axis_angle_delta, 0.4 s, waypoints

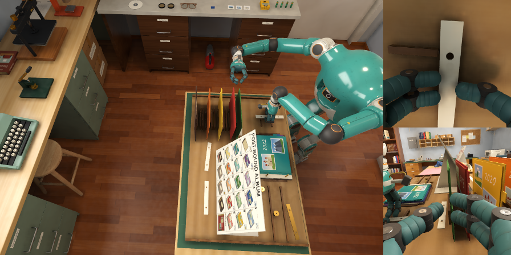R 594 -246 938, 38 92 0, 92 -38 -1, 7, tips 0 -13 145, 12 12 146, -12 11 146. L 493 -25 821, 0 0 -100, -35 -94 0, 14, tips 0 17 129, 12 -14 130, -12 -14 130. Base. Camera 1150 496 2002, -16 -45 -88, -94 34 0

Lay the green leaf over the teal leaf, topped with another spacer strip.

right position: 0.0 0.0 0.0; gripper: 0.7; thumb: 0.0 0.0 0.0; index: 0.0 0.0 0.0; middle: 0.0 0.0 0.0
left position: 0.0 0.0 1.9; gripper: 1.1; thumb: 0.0 -0.2 -0.1; index: 0.0 0.2 -0.1; middle: 0.0 0.2 -0.1
base: 0.0 0.0 0.0
